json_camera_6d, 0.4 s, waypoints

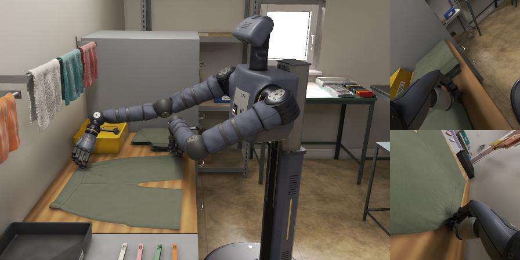R -500 153 1708, -34 92 21, 2 23 -97, 0, tips 22 49 120, 20 63 127, 4 53 123, -12 53 122, -28 55 110. L -71 119 1824, -2 94 33, 2 33 -94, 0, tips 9 -49 120, 21 -52 124, 5 -61 126, -13 -53 122, -28 -54 110. Base. Camera 731, 1 -94 -33
{"right": {"position": [-0.500, 0.153, 1.708], "rotation": [0.941, 0.323, 0.096, 0.021, 0.227, -0.974], "gripper": 0.000, "thumb": [0.022, 0.049, 0.120], "index": [0.020, 0.063, 0.127], "middle": [0.004, 0.053, 0.123], "ring": [-0.012, 0.053, 0.122], "little": [-0.028, 0.055, 0.110]}, "left": {"position": [-0.071, 0.119, 1.824], "rotation": [1.000, 0.010, 0.021, 0.016, 0.334, -0.942], "gripper": 0.000, "thumb": [0.009, -0.049, 0.120], "index": [0.021, -0.052, 0.124], "middle": [0.005, -0.061, 0.126], "ring": [-0.013, -0.053, 0.122], "little": [-0.028, -0.054, 0.110]}, "base": [0.000, 0.000, 0.000]}

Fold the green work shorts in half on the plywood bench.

{"right": {"position": [-0.498, 0.142, 1.700], "rotation": [0.925, 0.363, 0.109, 0.011, 0.261, -0.965], "gripper": 0.000, "thumb": [0.021, 0.075, 0.104], "index": [0.020, 0.035, 0.115], "middle": [0.005, 0.048, 0.120], "ring": [-0.012, 0.052, 0.122], "little": [-0.028, 0.054, 0.110]}, "left": {"position": [-0.071, 0.104, 1.809], "rotation": [1.000, 0.003, 0.012, 0.011, 0.330, -0.944], "gripper": 0.000, "thumb": [0.020, -0.076, 0.104], "index": [0.020, -0.035, 0.115], "middle": [0.005, -0.046, 0.120], "ring": [-0.012, -0.052, 0.122], "little": [-0.028, -0.054, 0.110]}, "base": [0.000, 0.000, 0.000]}
